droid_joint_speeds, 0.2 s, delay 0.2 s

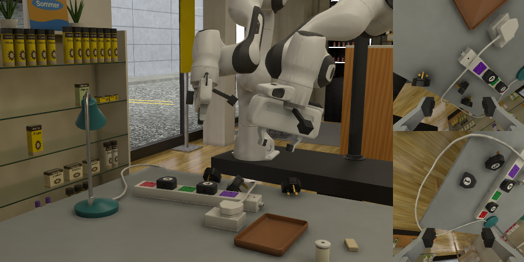R joints -47 -7 60 144 24 22 43, 567 -257 180, 30 13 -94, 73 61 31, 68. L joints 68 35 -48 104 45 44 -126, 675 52 159, 19 -20 -96, 81 -53 26, 70. Camera 1700 544 402, -80 -58 -18, -59 81 0

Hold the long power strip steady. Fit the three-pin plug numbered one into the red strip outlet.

[0.35, 0.61, -0.47, -0.11, -2.01, -0.25, 0.40, 0.15, -0.29, 0.65, 0.07, -0.86, 0.44, 0.41, 1.21, 0.12]
